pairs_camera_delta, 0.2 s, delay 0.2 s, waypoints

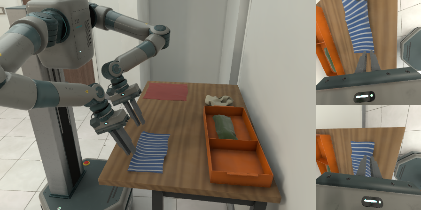R -104 173 932, 47 80 37, -86 31 42, 14. L -79 76 1089, 43 85 30, -89 34 31, 14. Base. Camera 625, -1 -89 -45

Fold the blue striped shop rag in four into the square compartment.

R: position x=+14 y=-21 z=-4 rotation rx=+6.5 ry=+9.7 rz=+10.5 grip=+30 | L: position x=+30 y=-63 z=+80 rotation rx=+1.4 ry=-3.1 rz=+6.2 grip=+22 | base forward=+0 left=+0 turn_left=+0.0
